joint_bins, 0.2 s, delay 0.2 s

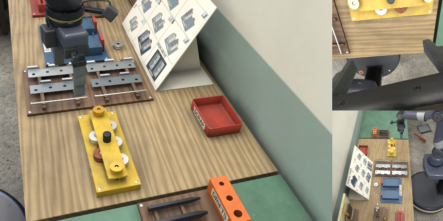R joints 26 21 84 0 76 -39, 433 -186 236, -1 0 -100, 22 -98 0, 110. Torso joints 464. Base. Camera 367 -879 719, 30 71 -64, 95 -31 10

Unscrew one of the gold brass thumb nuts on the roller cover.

128 129 127 128 129 127 255 128 128 128 128
